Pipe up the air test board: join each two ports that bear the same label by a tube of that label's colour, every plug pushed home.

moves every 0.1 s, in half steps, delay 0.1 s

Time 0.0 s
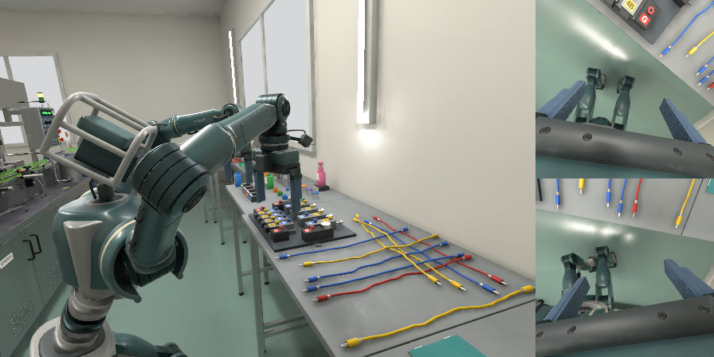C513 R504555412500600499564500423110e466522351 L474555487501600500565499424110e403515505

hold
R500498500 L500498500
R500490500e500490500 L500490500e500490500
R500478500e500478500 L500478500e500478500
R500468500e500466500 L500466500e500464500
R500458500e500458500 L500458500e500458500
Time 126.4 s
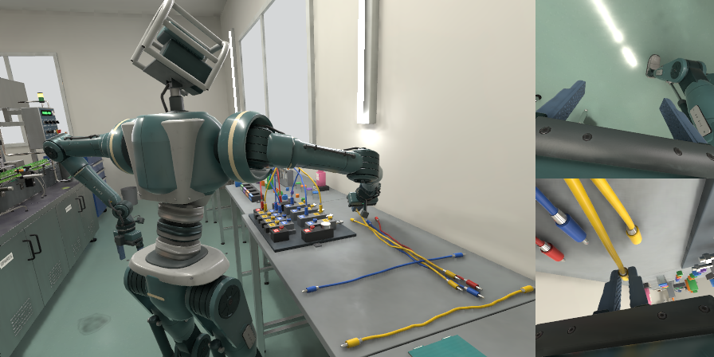C513 R591608553497570572400501495012e567538450 L357639517500600500588500453110e317521508

R468376461476486499500e511406464 Le502500500
R466376459478484499500
R464374456480482499500
R464376454482480497500
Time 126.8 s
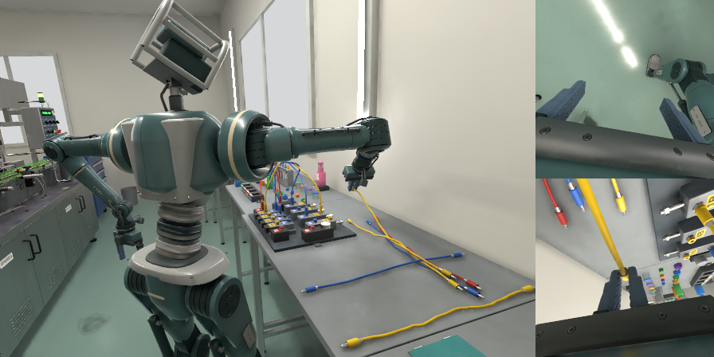C513 R585583545493581558401501486012e570518443 L357639517500600500588500453110e317521508

R466376453484476497500
R466374451484474497500e493452474
R468374449484472497500
R470376445486468495500
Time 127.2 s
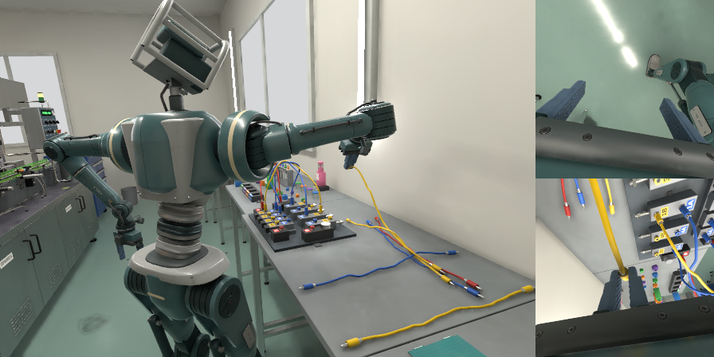C513 R578557535487588547404501472012e569509436 L357639517500600500588500453110e317521508

R470376441486466495500
R469380437486464495500
R463384432486464493500e488458494
R455394424484466489500e487456487
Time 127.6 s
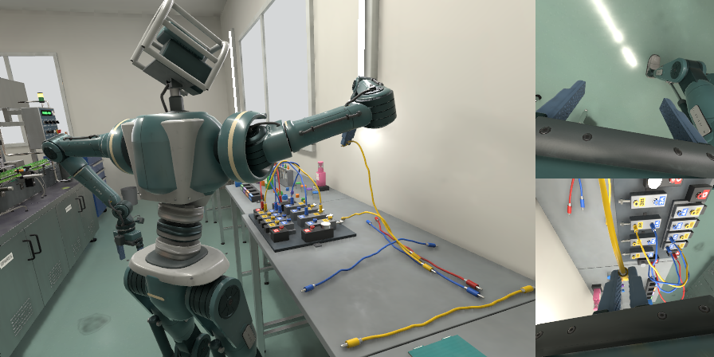C513 R572532523482592534413501451012e567501433 L357639517500600500588500453110e317521507

R445406416481468487500e487460483
R430430409477476483500e487468477
R416458406473484479500e487472471
R406488408471494477500e485472465
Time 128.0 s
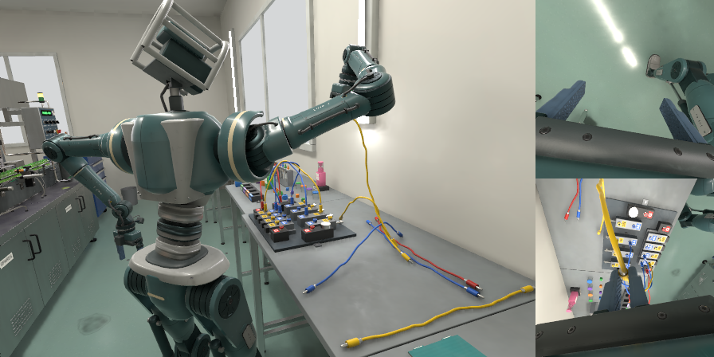C513 R562513507485597519424501435012e565494429 L357639517500600500588500453110e317521508

R401512414473500479500e487478467
R401540430479494483500e493492476
R406562452486482489500
R416582493490468494500
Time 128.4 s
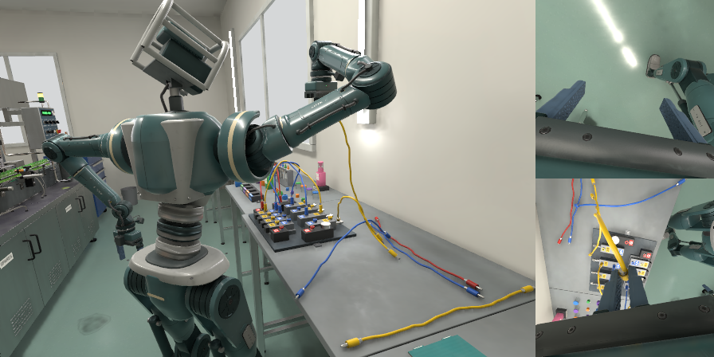C513 R542515490500600501426501432012e562490423 L357639517500600500588500453110e317521508

R427596531492456494500
R430602553490450490500
R432600557491448486500e484470605
R433596559491446482500
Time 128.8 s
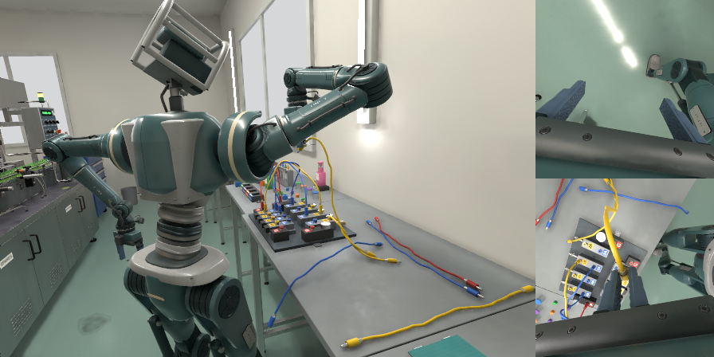C513 R527534493508600496448500415012e563488432 L357639517500600500588500453110e317521507

R437592563491442478500
R441588566493442476500
R445580566497442474500
R451572564501440474500
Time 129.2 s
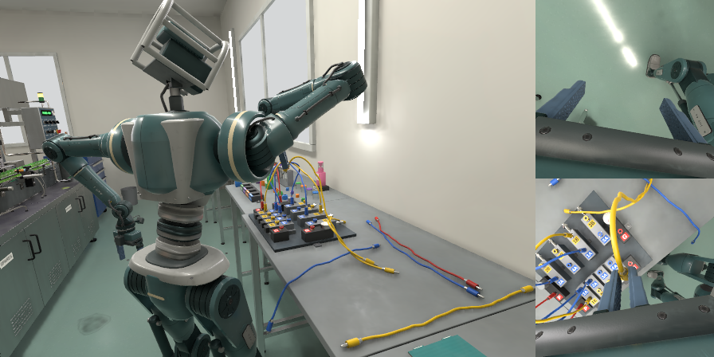C513 R514553506525597495484499401012e555484459 L357639517500600500588500453110e317521508

R455568564503440474500
R457564564505442474500
R459562566509442472500
R461562568511442474500
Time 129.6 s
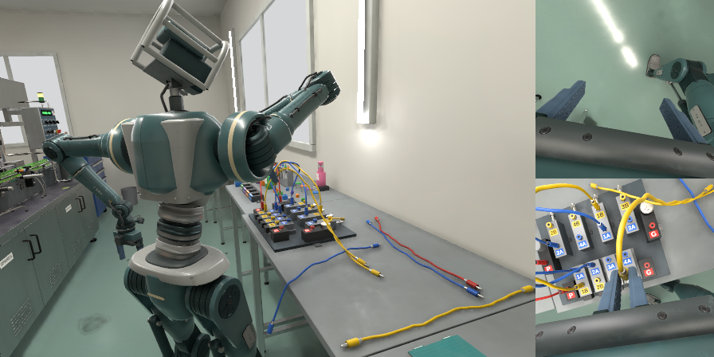C513 R505567519543590511526499403012e542486481 L357639517500600500588500453110e317521508

R463566571513442477500
R471578573515444479500
R479588571517450481500
R492584554512466489500
